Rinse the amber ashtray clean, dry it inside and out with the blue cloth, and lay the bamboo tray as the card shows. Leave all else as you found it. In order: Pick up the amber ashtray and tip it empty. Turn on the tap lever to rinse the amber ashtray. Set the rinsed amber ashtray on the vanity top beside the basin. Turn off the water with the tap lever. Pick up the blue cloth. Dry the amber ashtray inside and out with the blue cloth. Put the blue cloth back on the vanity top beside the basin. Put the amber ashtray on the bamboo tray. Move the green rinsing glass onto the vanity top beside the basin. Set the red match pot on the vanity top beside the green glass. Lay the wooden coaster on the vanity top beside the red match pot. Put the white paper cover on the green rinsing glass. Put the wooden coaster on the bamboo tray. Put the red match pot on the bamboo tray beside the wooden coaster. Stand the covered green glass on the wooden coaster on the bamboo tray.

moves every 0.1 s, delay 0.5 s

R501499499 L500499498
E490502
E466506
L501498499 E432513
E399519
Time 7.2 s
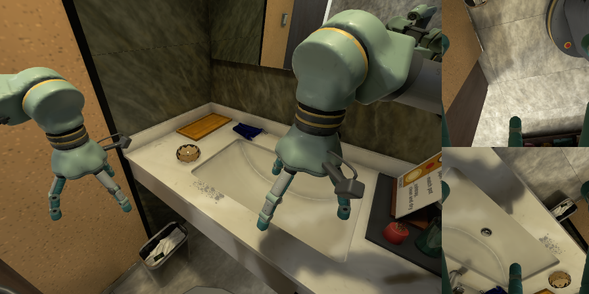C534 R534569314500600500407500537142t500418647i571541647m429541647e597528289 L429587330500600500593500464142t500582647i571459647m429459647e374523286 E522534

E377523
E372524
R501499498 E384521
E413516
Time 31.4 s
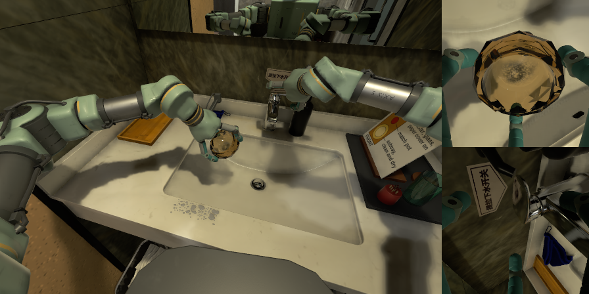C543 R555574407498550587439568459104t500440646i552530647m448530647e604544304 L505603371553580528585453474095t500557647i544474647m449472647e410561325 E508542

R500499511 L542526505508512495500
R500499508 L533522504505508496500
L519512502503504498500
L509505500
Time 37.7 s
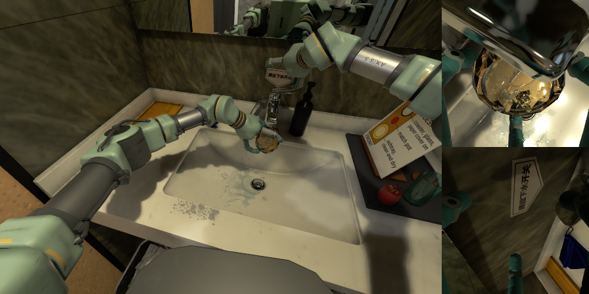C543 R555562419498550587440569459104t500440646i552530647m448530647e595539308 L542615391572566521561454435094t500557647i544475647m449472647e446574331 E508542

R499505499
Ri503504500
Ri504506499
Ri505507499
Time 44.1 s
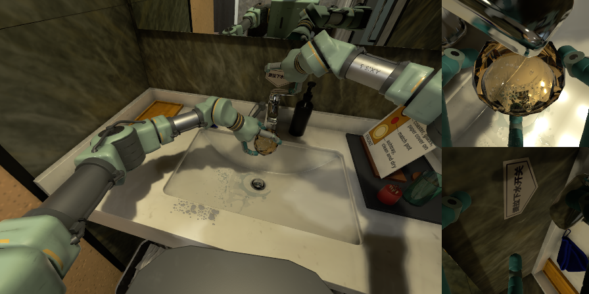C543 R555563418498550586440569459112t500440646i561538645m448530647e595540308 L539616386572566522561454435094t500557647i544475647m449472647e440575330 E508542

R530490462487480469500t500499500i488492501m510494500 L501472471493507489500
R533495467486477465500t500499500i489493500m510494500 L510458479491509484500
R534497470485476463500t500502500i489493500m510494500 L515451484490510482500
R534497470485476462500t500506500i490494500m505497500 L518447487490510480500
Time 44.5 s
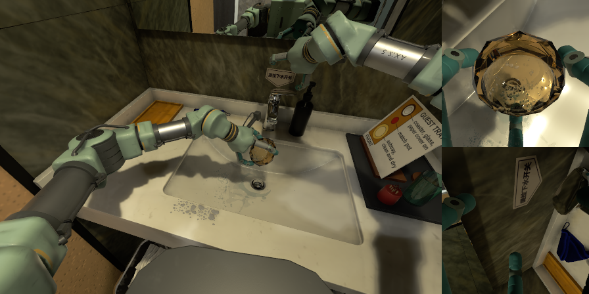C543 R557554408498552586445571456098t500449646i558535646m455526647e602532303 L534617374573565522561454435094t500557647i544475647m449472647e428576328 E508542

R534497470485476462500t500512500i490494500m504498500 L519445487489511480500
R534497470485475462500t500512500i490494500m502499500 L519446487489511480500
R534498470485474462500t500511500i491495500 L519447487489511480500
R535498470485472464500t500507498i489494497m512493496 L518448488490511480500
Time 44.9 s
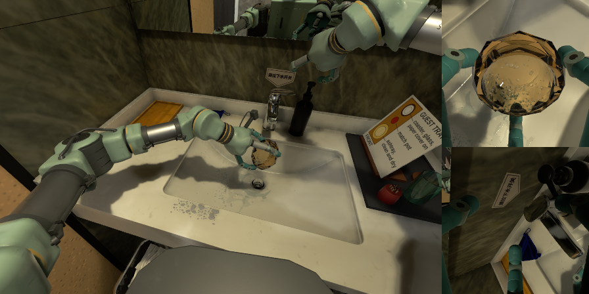C543 R567552397500563577485576437078t500449646i544526646m466519647e609522294 L536607366583556510548441435094t500557647i544474647m449472647e425577327 E508542

R535499469485470467500t500502500i498499500m501500500 L518451488490511480500
R536501468484466472500t500508498i490494497m510494497 L516456489490511480500
R537502468484463476500t500518495i479488492m518489492 L514461489490512480500
R537503469483461479500t500500501i502501501m495502501 L512466490491512480500
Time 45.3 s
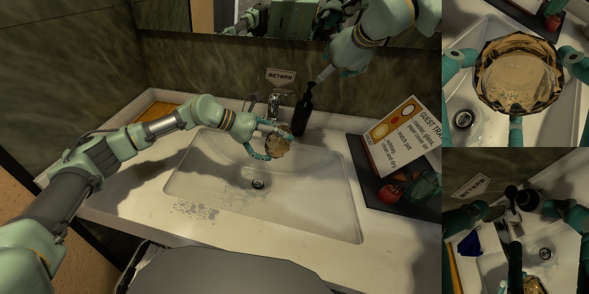C543 R579552387510573567534561429058t500462646i533519647m470517647e611514288 L543589362593537494525425439094t500556647i544474647m450472647e429580328 E508542

R537504469482461480500m490506503 L510470490491513480500
R536503469482460481500 L510472491492513480500
R536504469482460481500 L509473491492513480500
R535503470482460481500 L509473491492513480500
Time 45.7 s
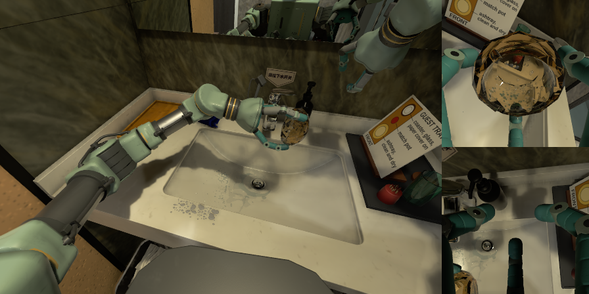C543 R591552377513580559574532441034t500472644i521513643m481511643e616511280 L548574358597514479501416446094t500556647i544474647m450471647e438584328 E508542

R534503471483462482500 L509473490492513480500
R527502475486469485500 L509474490492513481500
R520501481489477489500 L508475491492512481500
R511500488494486493500 L507478492494510485500
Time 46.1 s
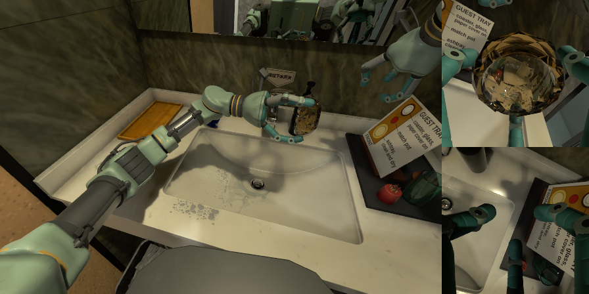C543 R603554368508588547597504476050t500467647i529517646m472516646e621511273 L552565355593491465474414456094t500556647i544474647m450471647e449587327 E508542

L505483493495507488500
R500499497499497498500 L502488495497504493500
hold
R498498499
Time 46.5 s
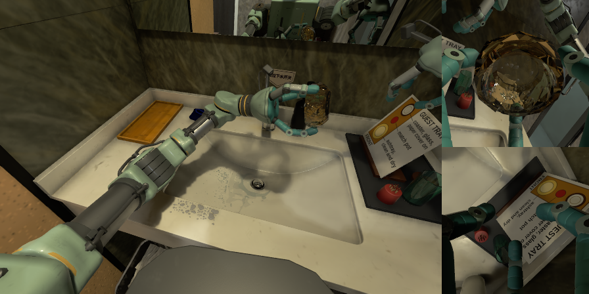C543 R613556359508593535598486514052t500466647i529517646m471517646e623510270 L555557352583468453451419469094t500556647i544474647m450471647e461587326 E508542

hold
hold
hold
hold
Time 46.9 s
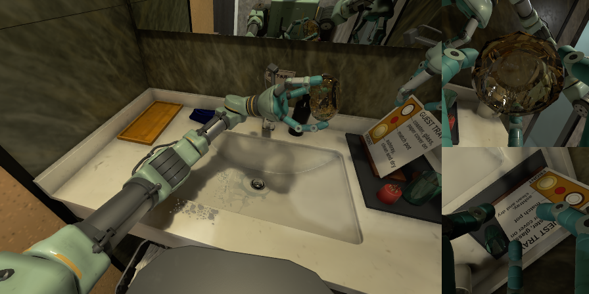C543 R614556358509594533596483520052t500466647i529517646m471517646e623509269 L556552351576458450441423476094t500556647i544474647m450471647e468586325 E508542

hold
R498498499 L498498497
hold
hold
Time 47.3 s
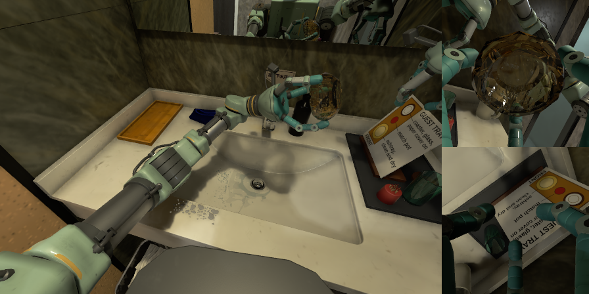C543 R614556358509594533596483520052t500466647i529517646m471517646e623509269 L556552351575457450441423476094t500556647i544474647m450471647e468586325 E508542

hold
L502499492502499501500
L507502485504497503500
L515507472508495506500
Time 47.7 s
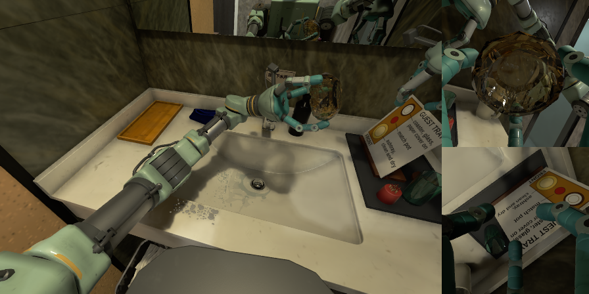C543 R614556358509594533596483520052t500466647i529517646m471517646e623509270 L556552351575457450441423476094t500556647i544474647m450471647e468586325 E508542

L523511462511492508500
L528514453513491509500
L531515449515489510500
L532516448515489510500
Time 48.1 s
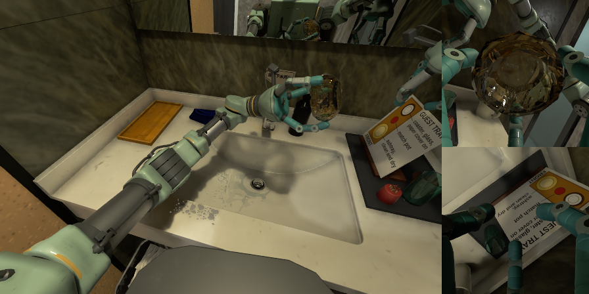C543 R614556358509594533596483520052t500466647i529517646m471517646e622509270 L557553350576459450442423474094t500556647i544474647m450471647e467587325 E508542

L532516447515489511500
L532516449515489511500
L530514451515489510500
L524511460512491508500
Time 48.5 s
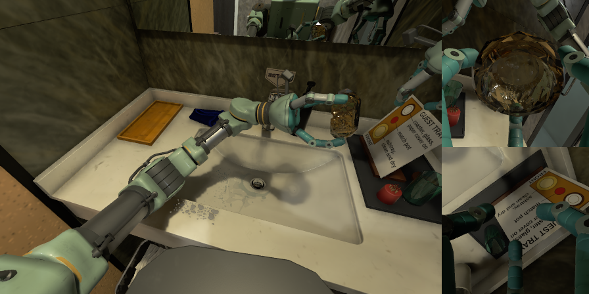C543 R614556358509594533596483520052t500466647i529517646m471517646e623509270 L566558337584474453453422459094t500556647i544474647m450471647e463594323 E508542

L517507470509494505500
L509503483
L503500491
hold
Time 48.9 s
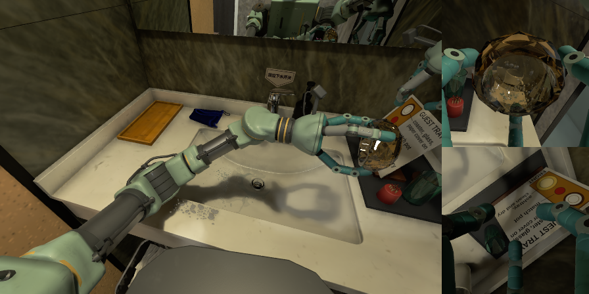C543 R614556358509594533596483520052t500466647i529517646m471517646e622509270 L578565321592493462469426441094t500556647i544474647m450471647e460594323 E508542

hold
hold
hold
hold
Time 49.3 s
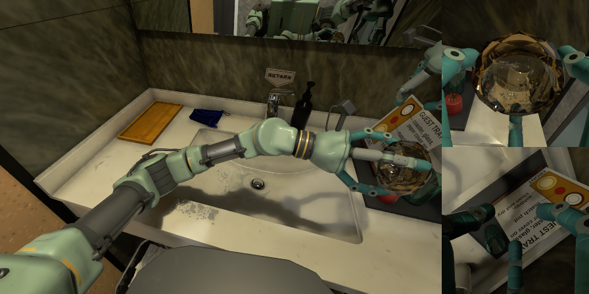C543 R614556358509594533596483520052t500466647i529517646m471517646e622509270 L582567314594500466476429434094t500556647i544474647m449471647e460590325 E508542

L499498499
L500498500
hold
hold
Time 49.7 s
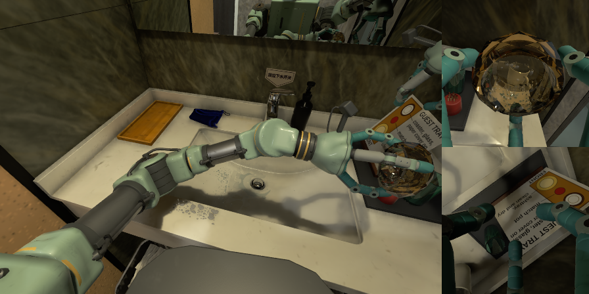C543 R614556358509594533596483520052t500466647i529517646m471517646e622509270 L582568314594500466476429433094t500556647i544474647m449471647e460590325 E508542

hold
hold
B500500503
B500500512
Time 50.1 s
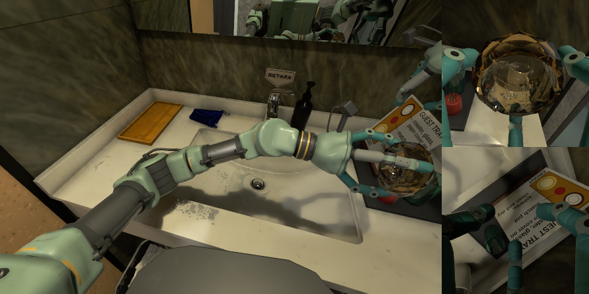C543 R614556358509594533596483520052t500466647i529517646m471517646e622509270 L583568314594500466476429434094t500556647i544474647m449471647e461590325 E508542

B500501525
L497497499500499500500 B500501539
B500501551
B500502562
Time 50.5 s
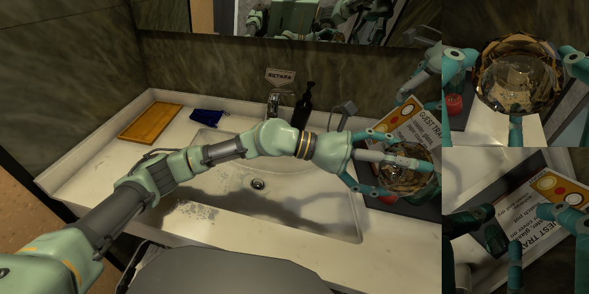C543 R614556358509594533596483520052t500466647i529517646m471517646e622509270 L583568314594500466476429434094t500556647i544474647m449471647e461590325 E508542

L499498499500500500500 B500502569
B500502575
B499502578
B499502579
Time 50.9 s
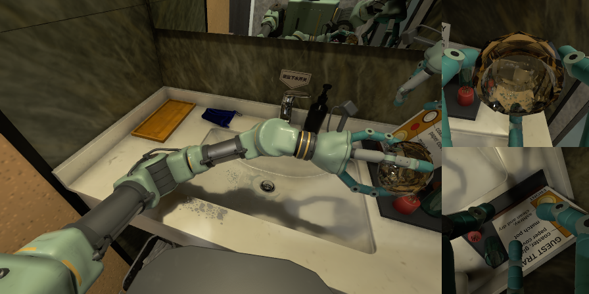C543 R614556358509594533596483520052t500466647i529517646m471517646e622509270 L582568314594500467476429433094t500556647i544474647m449471647e460590325 E508542

R498498498 B500502576
B500502572
B500502565
B500501556
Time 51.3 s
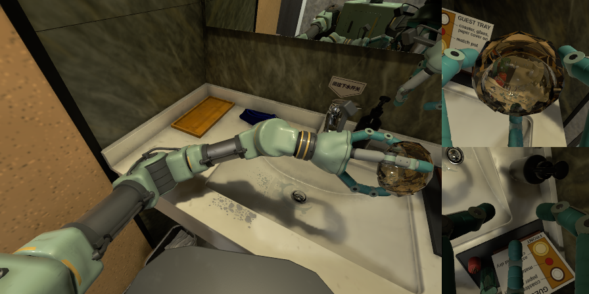C543 R614556358509594533596483520052t500466647i529517646m471517646e622509270 L582568314594500467477429433094t500556647i544474647m449471647e460590325 E508542

B500501544
B500501531
B500501518
hold
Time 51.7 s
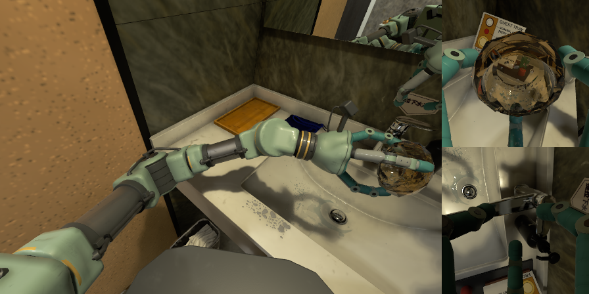C543 R614556358510594533596483520052t500466647i529517646m471517646e622509270 L583568314594500467477429433094t500556647i544474647m449471647e461590325 E508542

hold
hold
hold
hold
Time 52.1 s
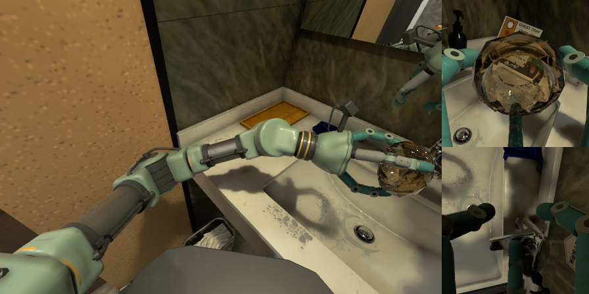C543 R614556358510594533596483520052t500466647i530517646m471517646e623509270 L583568314594500467477429433094t500556647i544474647m449471647e461589325 E508542

hold
E493498
E472491
E446482
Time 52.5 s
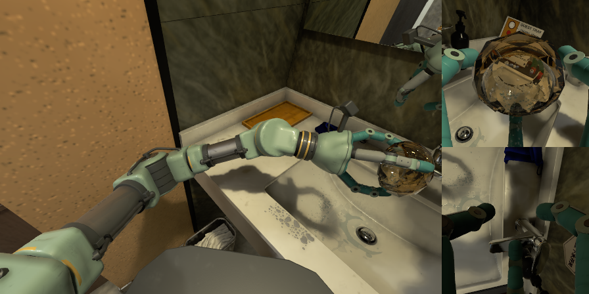C543 R614556358509594533596483520052t500466647i530517646m471517646e622509270 L583568314594500467477429433094t500556647i544474647m449471647e460590325 E508542

E430476
E435478
hold
hold
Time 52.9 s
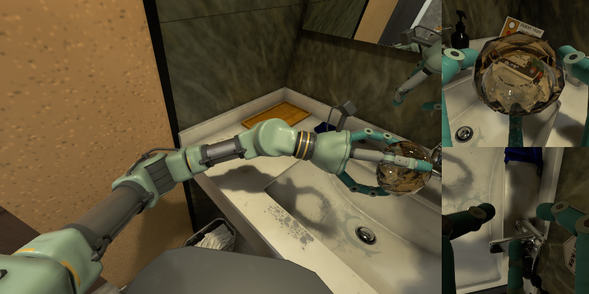C542 R610556362509594533596483523052t500466647i530517646m471517646e621509273 L580568316595500469479429433094t500556647i544474647m449471647e458590324 E506541

hold
hold
hold
hold
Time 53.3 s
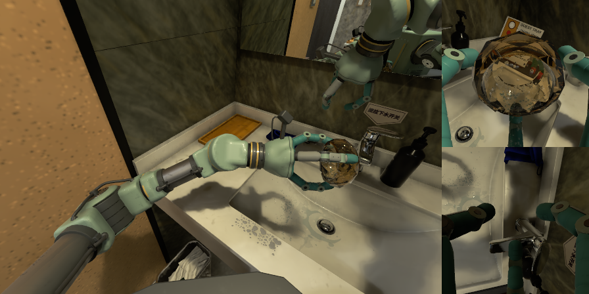C537 R573558384500594534587483547052t500466647i530517646m471517646e606511302 L556570333600500495497429429094t500556647i544474647m449471647e435591309 E491536

hold
R497506503 L497498497503500500500
R495515508499500500500 L495497497506500500500
R490532517 L490497496512500499500
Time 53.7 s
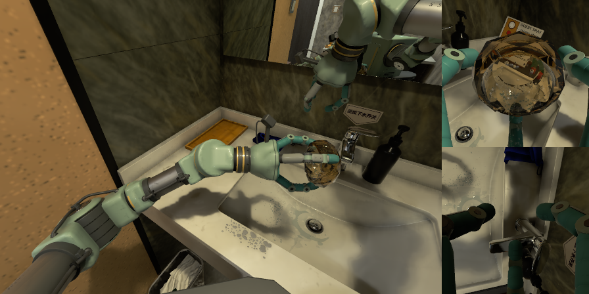C537 R569558386499594534585483549052t500466647i530517646m471517646e605511305 L553570334600500497498429429094t500556647i544474647m449471647e433592307 E490536

R486544525498500500500 L486497495518500499500
R483554530497500500500 L483498494521500499500
R482558533497500500500 L482498493523500499500
R482560533497500500500 L482498493524500499500
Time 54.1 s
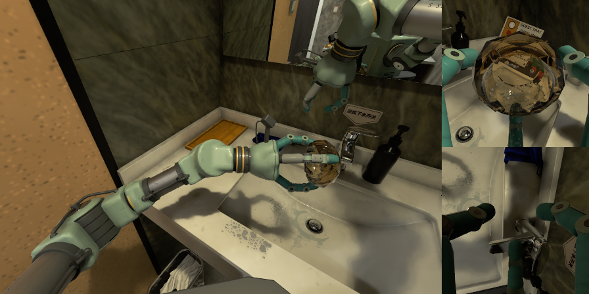C537 R569560387499594534585483549052t500466647i530517646m471517646e604512306 L552570334600501497499431428094t500556647i544474647m449471647e433592307 E490536

R482560533498500500500 L482497493524501499500
R482560533498500500500 L482497493524500499500
R483559532498500499500 L482497493524500499500
R484556529 L482498493524500499500
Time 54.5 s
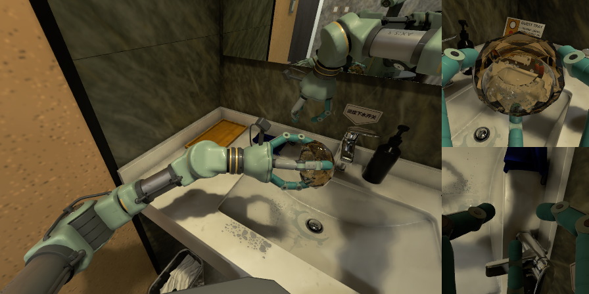C537 R564576396499595531585485550052t500466647i530517646m471517646e597520315 L548570333600500498498448415094t500556647i544474647m449472647e429593306 E490536

R487550524499500500500 L482498493524500499500
R491540517 L482497493524501499500
R496532511500500500500 L482497493524501499500
R498526507 L482497493524501499500
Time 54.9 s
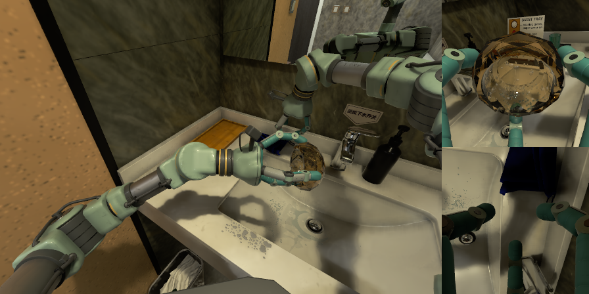C537 R559596407499596527586487550052t500466647i530517646m471517646e586533326 L542570331600500498498472404094t500557647i544474647m449472647e424594304 E490536

R499524505 L482498493523500498500
R499519503 L482498493523500498500
R499514502 L483498493522500499500
R499507500 L485497495519500499500
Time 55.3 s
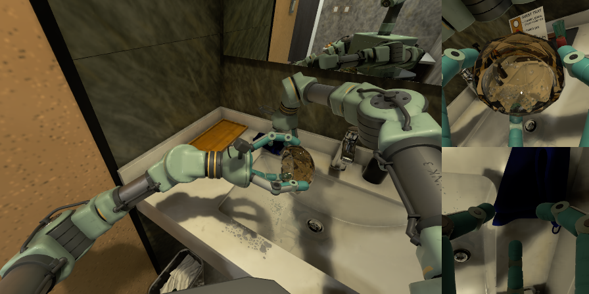C537 R556611415499597526586487550052t500466647i530517646m471517646e576544331 L537569329600501497497499400094t500557647i544474647m449472647e420596301 E490536

L489497495514500499500
L493498497508500499500
hold
Rt500499500
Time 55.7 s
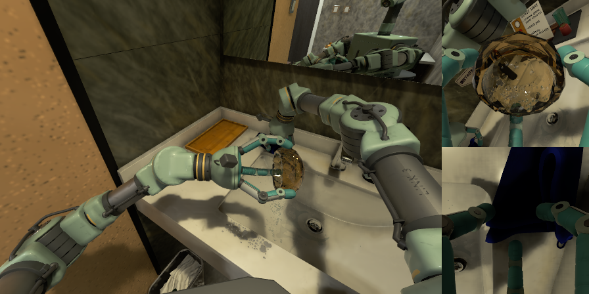C537 R556619417499597526585487550052t500466647i530517646m471517646e572550333 L531570327600500497497525403094t500557647i543475647m449472647e416598299 E490536

hold
hold
hold
hold
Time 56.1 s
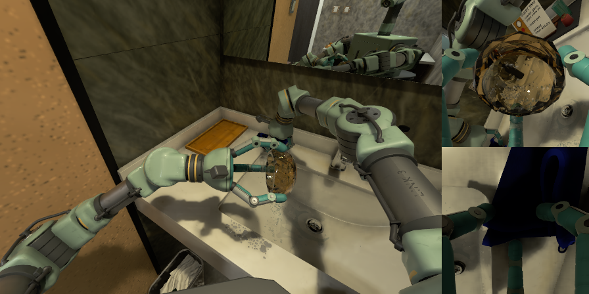C537 R556620417499597526585487550052t500467647i530517646m471517646e571551333 L529569327600500497498537407094t500557647i543475647m449472647e414599298 E490536

hold
R500498496
hold
hold
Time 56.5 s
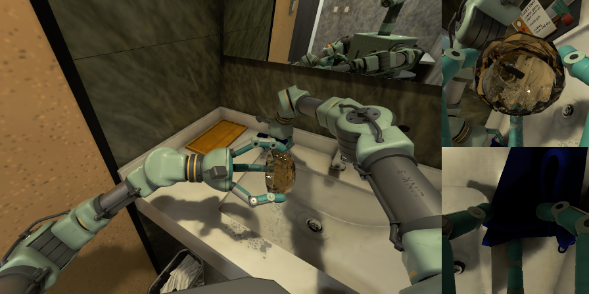C537 R556620417499597526585487550052t500466647i530517646m471517646e571551333 L528569327600500497498537407094t500557647i543475647m449472647e414599298 E490536

R499498497
hold
hold
hold
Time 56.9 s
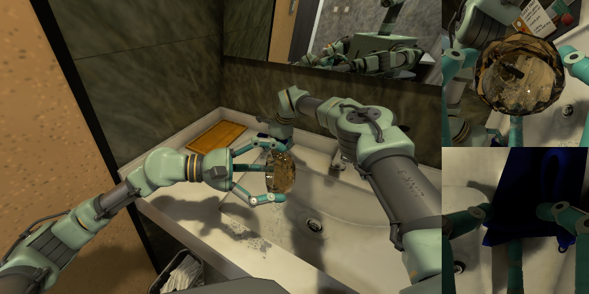C537 R556620417499597526585487550052t500466647i530517646m471517646e572551333 L529569327600500497498537407094t500557647i543475647m449472647e414599298 E490536

R499499498
R499500498
R499501498
R499501498
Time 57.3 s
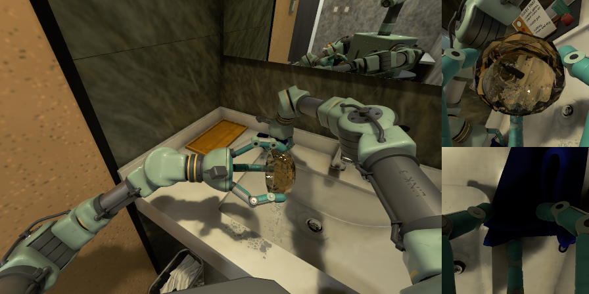C537 R556620417499597526585487550052t500466647i530517646m471517646e572551333 L529569327600500497498537407094t500557647i543475647m449472647e414599298 E490536

R499501498t500501500
R500501498
R500501498
R500501498t500505500i496498500m504498500
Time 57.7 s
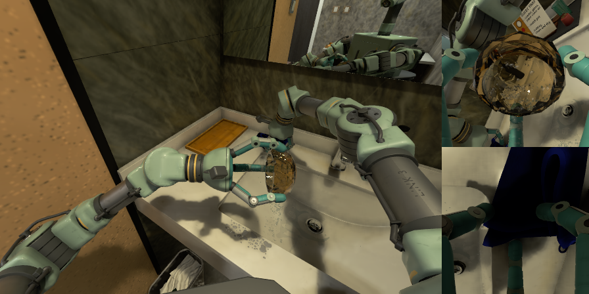C537 R556620417499597526585487550052t500466647i530517646m471517646e572551333 L529569327600500497498537407094t500557647i543475647m449472647e414599298 E490536

hold
Rt500505500i496498500
Rt500505500i496498500m503498500
R499501498t500505500i496498500m503497500 Lt500478498m531515495
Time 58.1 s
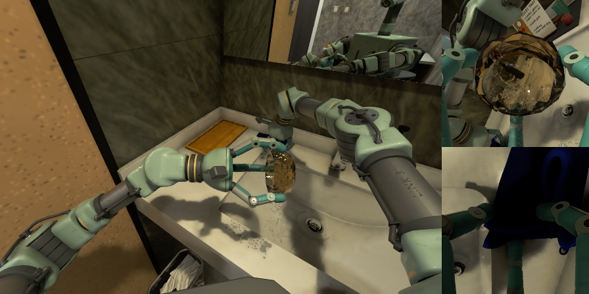C537 R556621418499597526585487550051t500467647i530517646m471517646e571552333 L529569327600500497498537407094t500557647i543475647m449472647e414599298 E490536

Rt500505500i496497500m503497500
Rt500506499i496497500m503498500
Ri496497500m504498500 Li475517493
R501500499t500506499i496497500m504498500 L500498499
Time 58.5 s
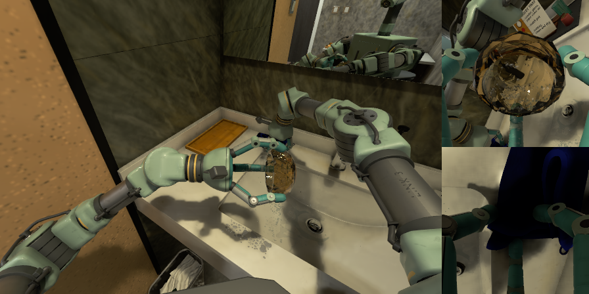C537 R556621418499597526585487550043t500471647i526515646m475515646e571552334 L529569327600500497498537407094t500557647i543475647m449472647e414599298 E490536

Ri496497500m504498500
Ri495497500m504498500
Rt500506499i495497500m504498500
Rt500507499i495497499m504498500
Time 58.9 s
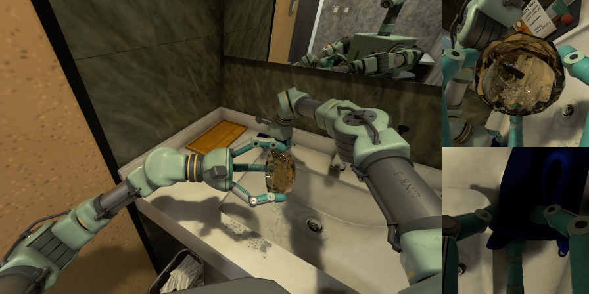C537 R555621418499597526585488551035t500473647i521512647m478512646e571553334 L529569327600500497498537407094t500557647i544475647m449472647e414599298 E490536

Ri494497499m504498500
Rt500507499m504497500
Rt500508499i495497500m504497500
Ri495497500m505497500
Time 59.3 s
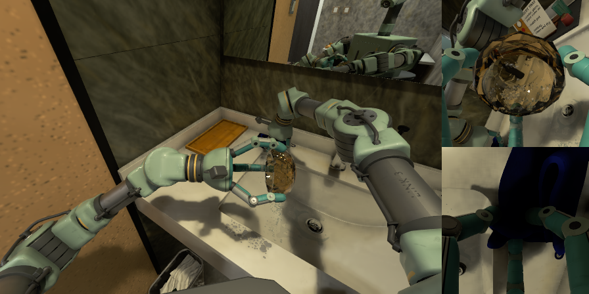C537 R555621417499597526585488551029t500474647i517510647m482510647e571553334 L529569327600500497498537407094t500557647i544475647m449472647e414599298 E490536

Rt500509498i494497499m505497499
Rt500510498i493496499m506497499
R503500499i492496498m506497499
Rt500510498i496499498m506497499
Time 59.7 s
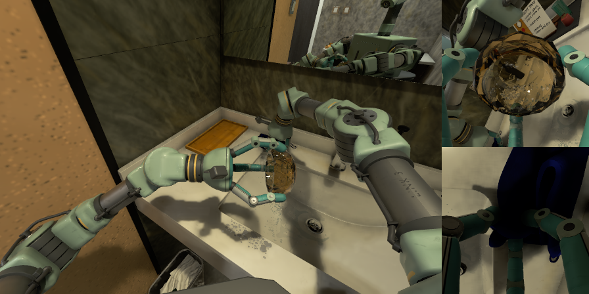C537 R555621417499597526585488551023t500475648i514508647m486508647e571552334 L529569327600500497498537407094t500557647i544475647m449472647e414599298 E490536

R502501499t500505498m505497499
Rt500517492i479488487m519489488
Rt500529484i465480473m532481473
Rt500536475i457476457m540477458
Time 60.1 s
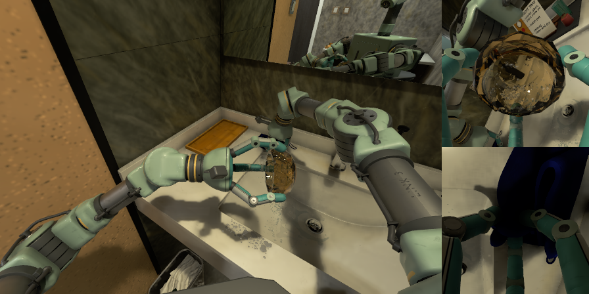C537 R555621418499597526585488551017t500478648i512506649m488507648e571552334 L529569327600500497498537407094t500557647i544475647m449472647e414599298 E490536

Rt500534476i459477458m539478460
Rt500533477i459477459
R499500497m538479462
hold
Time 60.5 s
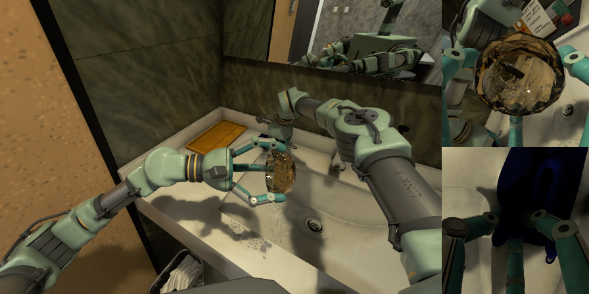C537 R556621418499597526585487550011t500482647i510505647m490505647e571552333 L529569327600500497498537407094t500557647i544475647m449472647e414599298 E490536

hold
hold
R499501498
hold
